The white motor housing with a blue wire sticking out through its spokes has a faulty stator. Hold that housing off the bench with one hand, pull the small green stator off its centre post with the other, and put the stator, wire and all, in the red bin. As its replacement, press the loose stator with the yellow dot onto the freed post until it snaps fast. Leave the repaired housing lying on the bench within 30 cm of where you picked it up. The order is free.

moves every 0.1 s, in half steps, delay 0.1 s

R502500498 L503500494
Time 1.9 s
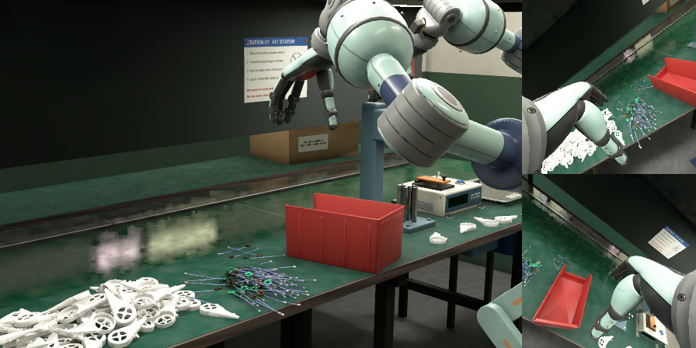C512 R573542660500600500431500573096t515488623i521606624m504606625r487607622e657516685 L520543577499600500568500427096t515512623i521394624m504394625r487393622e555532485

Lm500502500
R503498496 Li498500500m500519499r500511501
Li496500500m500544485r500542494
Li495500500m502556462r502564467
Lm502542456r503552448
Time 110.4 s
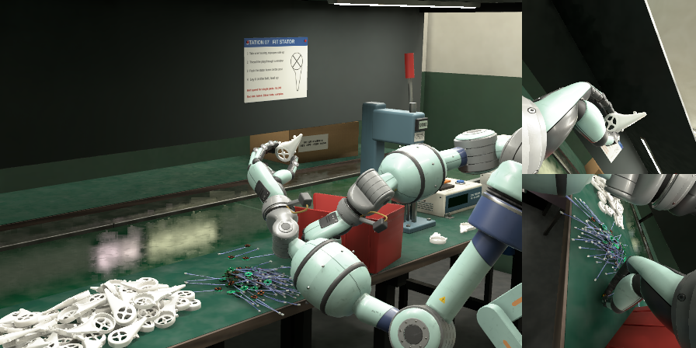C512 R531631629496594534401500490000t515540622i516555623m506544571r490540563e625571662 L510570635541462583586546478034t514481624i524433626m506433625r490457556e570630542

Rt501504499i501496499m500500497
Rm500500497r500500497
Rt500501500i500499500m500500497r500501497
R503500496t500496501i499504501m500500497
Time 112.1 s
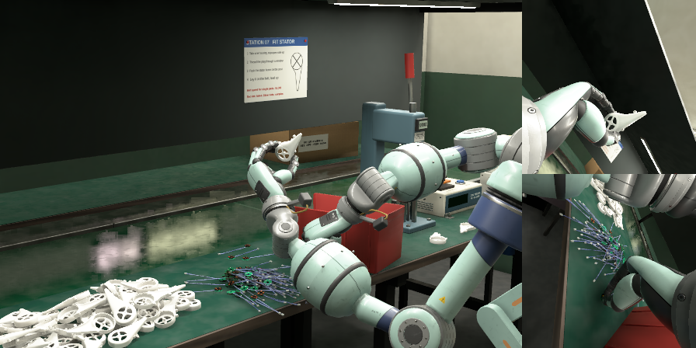C512 R531629629496594534401500490000t515540623i517554624m506545563r490543556e625570662 L510570635542462583586546478034t515481624i524433626m507433625r490457556e570630542

R502472498t500501500m500500501
R502476498r500500501
R502484498i500499500m500500502
R502492498
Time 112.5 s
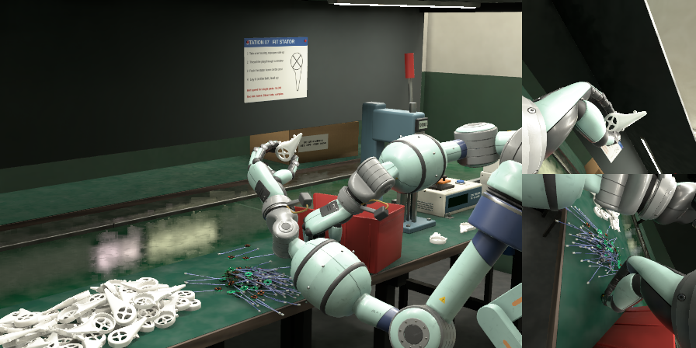C512 R531623629496594534401500490000t515540623i516555623m506545564r490543557e625567663 L510570635542462583586546478034t515481624i524433626m507433625r490457556e570630542

Rr500499501
hold
hold
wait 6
R502508498
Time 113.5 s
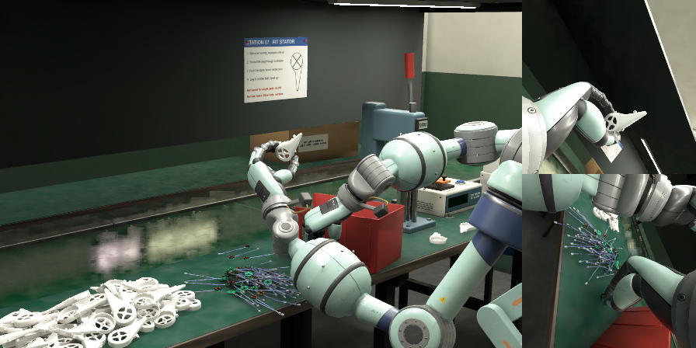C512 R531623629496594534401500490000t515540623i516555624m506545565r490542558e625567663 L510570635542462583586546478034t515481624i524433626m507433625r490457556e570630542

R502516498
R502522498
R502522498
R502518498
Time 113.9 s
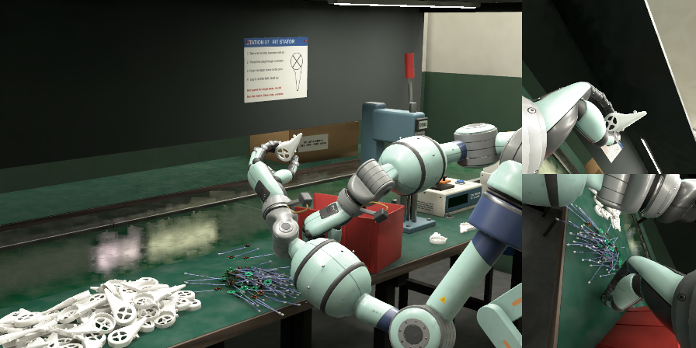C512 R531626629496594534401500490000t515540623i516555624m506545565r490542558e625569662 L510570635542462583586546478034t515481624i524433626m507433625r490457556e570630542

R504516499
R504512499
R502506498
R502502498
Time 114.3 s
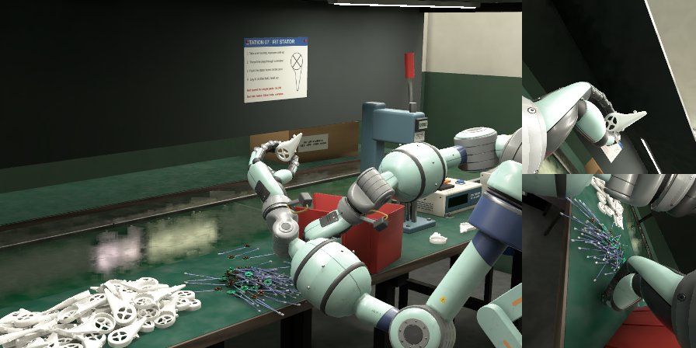C512 R531630629496594534401500490000t515540623i516555624m506545565r490542558e625571662 L510570635542462583586546478034t515481624i524433626m507433625r490457556e570630542

hold
Lm499508498
hold
Rm500499500
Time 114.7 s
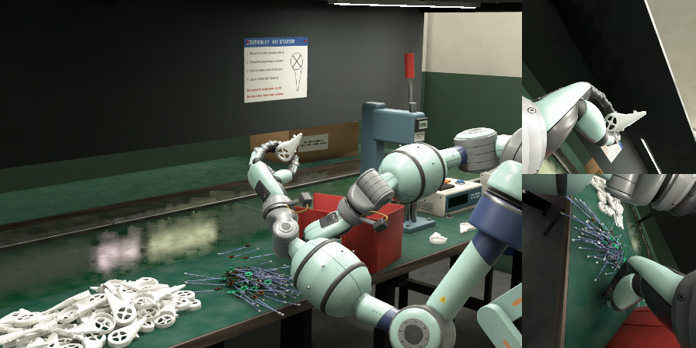C512 R531631629496594534401500490000t515540623i516555624m506545565r490542558e625571662 L510570635542462583586546478034t515481624i524432626m507432625r490457556e570630542

Rt501499500i500501500m500500502r500500502
Rt500495501i499504501m500497504r500499505
Rt500492501i499507501m500497506r500498507
Rt500492502i499507502m500500507r500499506
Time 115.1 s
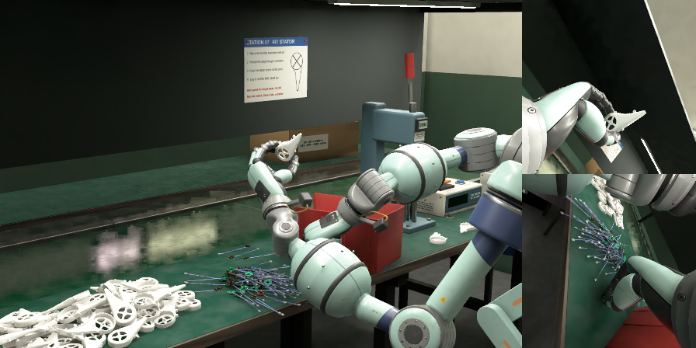C512 R531631629496594534401500490000t515537624i516558624m507542569r490541562e625571662 L510570635542462583586546478034t515481624i524432626m507432626r490457556e570630542

Rt500493501i499505501m500502504
R502498498t500495501m500502503
Ri500501500
Rt501500500
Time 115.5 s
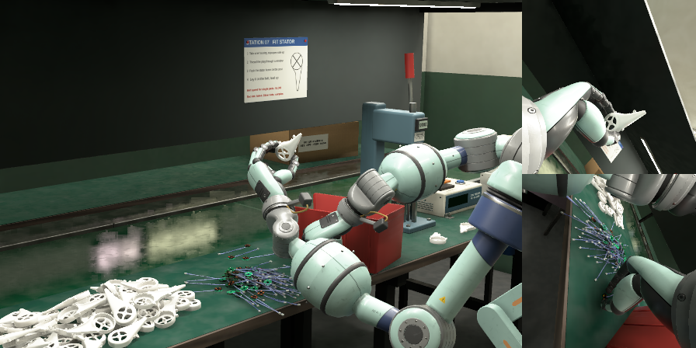C512 R531631629496594534401500490006t515532624i516562625m507544574r490541566e625571662 L510569635542462583586546478034t515481624i524432626m507432626r490457556e570630542

Rt500501500
hold
hold
R502500498t501501499
Rt501501499
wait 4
Ri500499500
Rt499503500i500496500
hold
Ri501495500
Rt500503501i501494500
Ri501494500
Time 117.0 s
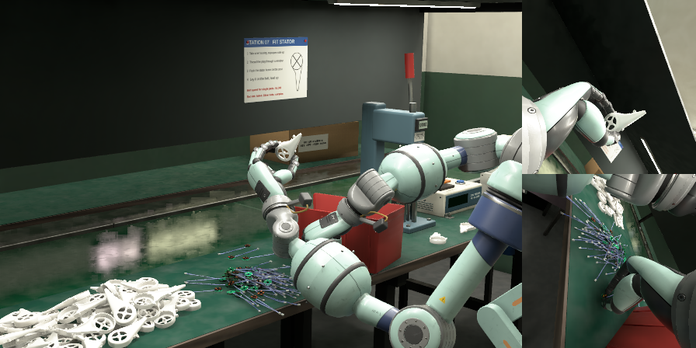C512 R531631629496594534401500490002t515535624i516559626m507544574r490541566e625571662 L510570635542462583586546478034t515481624i524432626m507432626r490457556e570630542

Rt500504500i500498499
Rt500506500i500499499 Lt500482496
Rt500507499
hold
